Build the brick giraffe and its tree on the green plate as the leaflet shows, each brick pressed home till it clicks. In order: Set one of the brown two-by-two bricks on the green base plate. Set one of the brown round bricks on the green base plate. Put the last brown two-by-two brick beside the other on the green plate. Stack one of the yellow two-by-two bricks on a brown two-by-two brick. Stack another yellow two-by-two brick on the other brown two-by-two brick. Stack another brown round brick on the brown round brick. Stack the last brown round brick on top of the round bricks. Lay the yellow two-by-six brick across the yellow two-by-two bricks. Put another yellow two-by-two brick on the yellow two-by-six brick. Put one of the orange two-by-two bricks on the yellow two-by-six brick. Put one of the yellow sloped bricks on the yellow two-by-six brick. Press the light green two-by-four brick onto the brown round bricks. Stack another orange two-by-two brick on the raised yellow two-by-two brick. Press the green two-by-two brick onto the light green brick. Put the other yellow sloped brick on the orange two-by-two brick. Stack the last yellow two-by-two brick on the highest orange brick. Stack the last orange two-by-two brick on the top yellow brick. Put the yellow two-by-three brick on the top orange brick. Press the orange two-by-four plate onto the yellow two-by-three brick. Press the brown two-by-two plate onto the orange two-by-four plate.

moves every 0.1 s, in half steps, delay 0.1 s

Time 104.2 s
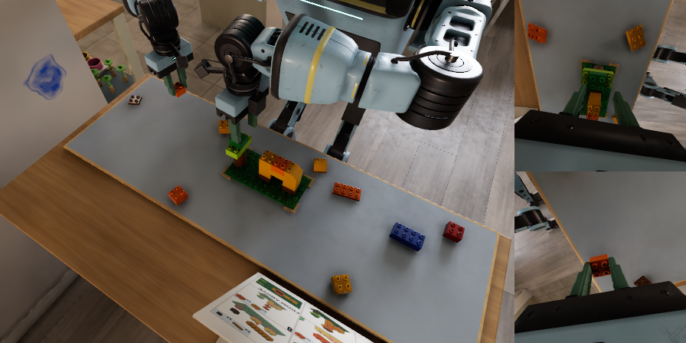C555 R444652423500600500432500427031e416587494 L495634369500600500563500578048e567580342

L604500491500550500500e592502465
L607514491501554498500e597514469
L607528491500556497500e597522475
L600540493500556497500e591526482
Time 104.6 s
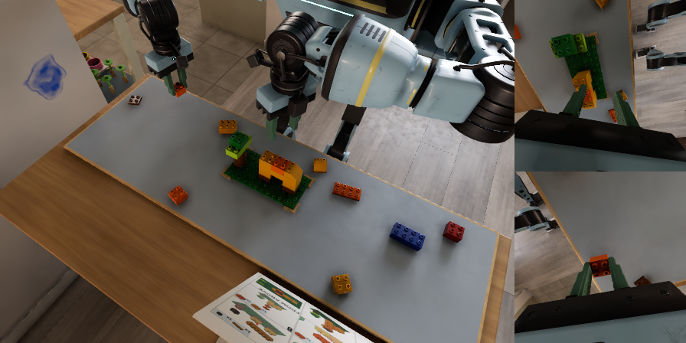C555 R445651423500600500432500427031e416587494 L517633367499600500587501550048e588580335

L585554493501552498500e583532489
L570564494501548498500
L546564495498542499500
L525558498498536499500
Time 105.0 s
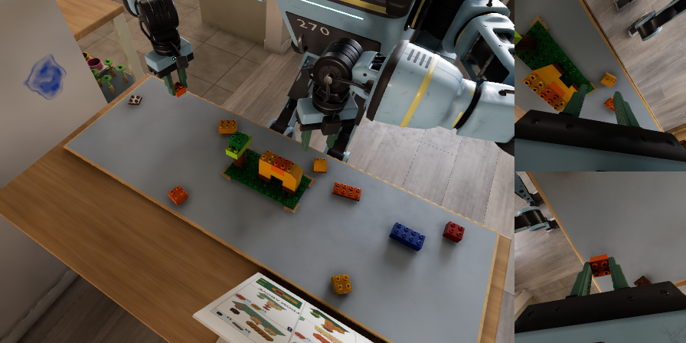C555 R445651423500600500432500427031e416587494 L536644365500600500599500512048e606587332

L510544501500524500500
L503530500500512500500
L500514500
L500504500
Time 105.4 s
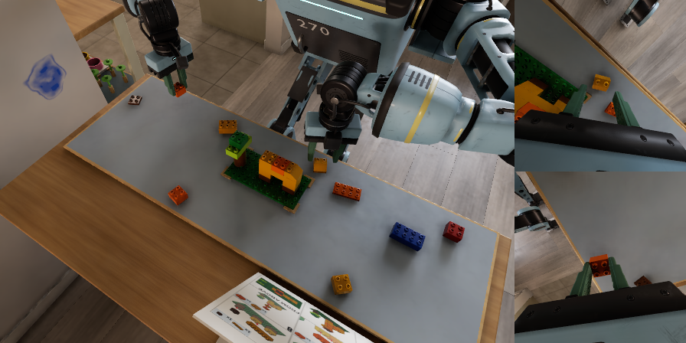C555 R444652423500600500432500427031e416587494 L540654365500600500600500492048e609593333

L500500500500500500500
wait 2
L500512503500504500500
L501522508500506500500
L500526506
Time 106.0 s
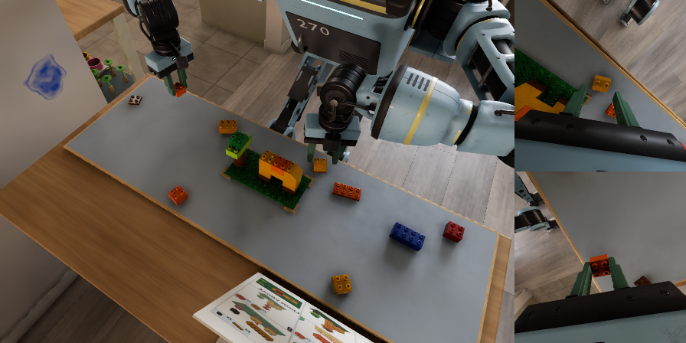C555 R445652423500600500432500427031e416587494 L540656365500600500600500490048e609594333

L500526503
L500520500
L500512500
L500506500
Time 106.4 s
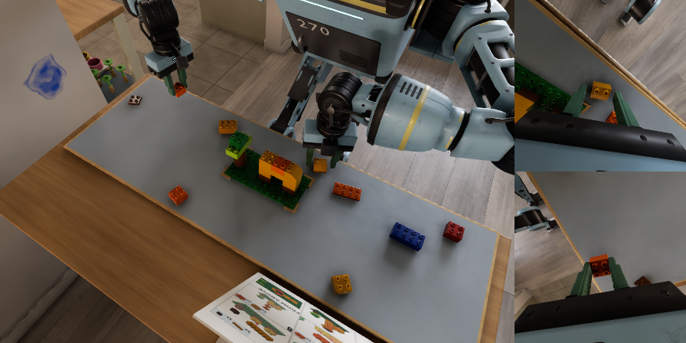C555 R445652423500600500432500427031e416587494 L540661366500600500599500489048e609597333

hold
hold
L500500500500500500460
L500500500500500500460
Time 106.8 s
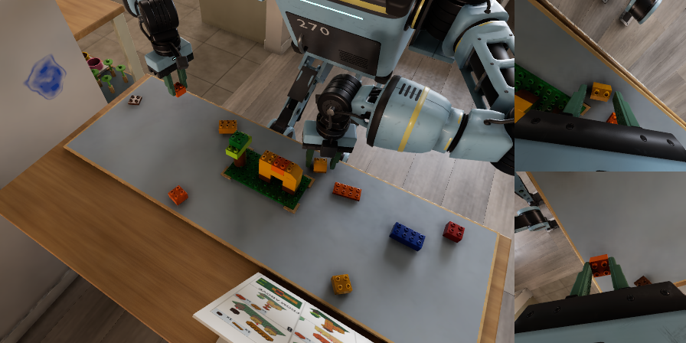C555 R445652423500600500432500427031e416587494 L540662366500600500599500489048e609597333

L500500500500500500460
hold
L500494500
L500482500e498482499
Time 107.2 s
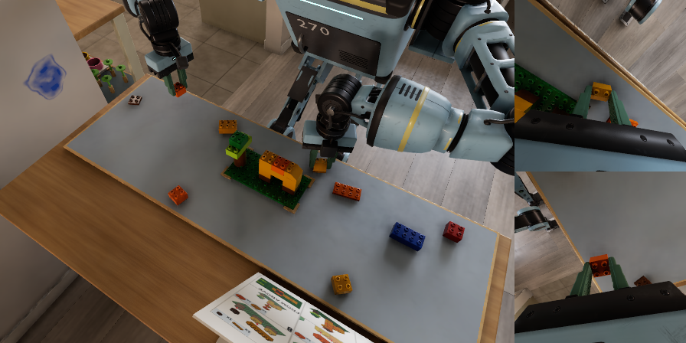C555 R445652423500600500432500427031e416587494 L540662366500600500599500489030e609597333

L500468500
L500456500
L500462500
L500482500
